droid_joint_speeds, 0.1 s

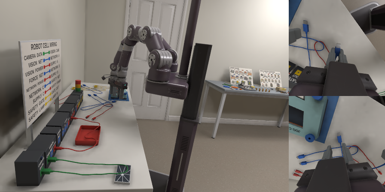R joints -3 49 28 82 -1 21 127, 476 -168 873, 1 0 -100, -84 55 -1, 35. L joints -39 42 33 85 0 21 -82, 369 -63 893, 0 0 -100, -86 52 0, 15. Torso joints 807. Base. Camera -117 1149 1322, 23 -93 -29, -95 -27 12

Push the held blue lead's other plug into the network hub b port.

[-0.03, 0.08, 0.02, -0.04, -0.01, -0.06, 0.04, 0.63, 0.01, -0.01, 0.01, 0.02, 0.00, -0.02, -0.02, 1.00, 0.000, 0.000, 0.000, 0.00]
